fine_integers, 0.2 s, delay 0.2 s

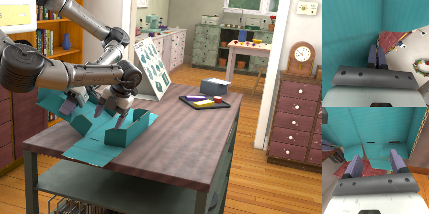R 493 -38 956, -35 0 -94, 94 1 -35, 70. L 313 -14 942, -24 -67 -70, 20 -74 64, 2. Base. Camera 966 -1057 1371, -26 91 -31, 95 30 8
49250,-3762,95578,-20227,-20369,3629,6988,31286,-1399,94226,23766,1360,-3894,238,0,0,0

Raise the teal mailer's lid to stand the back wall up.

48739,-3871,94590,-20047,-20161,3905,7025,34672,-1448,95560,23867,272,-1112,3,4,-7,-1
